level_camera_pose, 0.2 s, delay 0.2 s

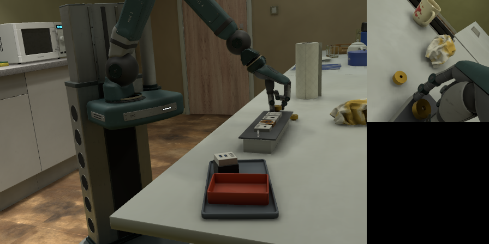R 279 260 1145, 0 100 0, 96 0 -27, 5, tips -3 32 125, 32 60 126, 6 44 71. Base. Camera 318, -2 24 97, 100 8 0
R570565536500600500596500473005t500500500i500500500m500500500 B500500500

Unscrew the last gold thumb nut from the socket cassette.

R570565536500600500596500473018t516491500i484508499m500500499
